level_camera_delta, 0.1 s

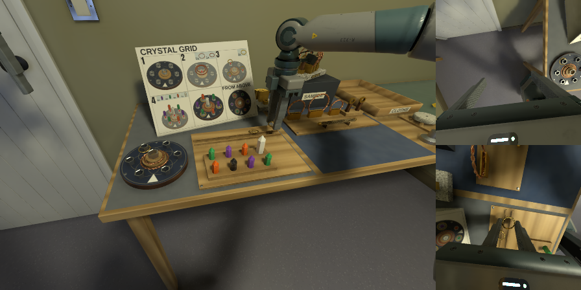R 191 319 531, 0 100 0, 22 0 -98, 38. L -519 154 398, 0 100 0, 98 0 21, 128. Base. Head -12 38. Camera 369, 0 62 79, 100 0 0

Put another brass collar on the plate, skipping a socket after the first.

R449467479500491500462 L500500500500500500500 B500500500
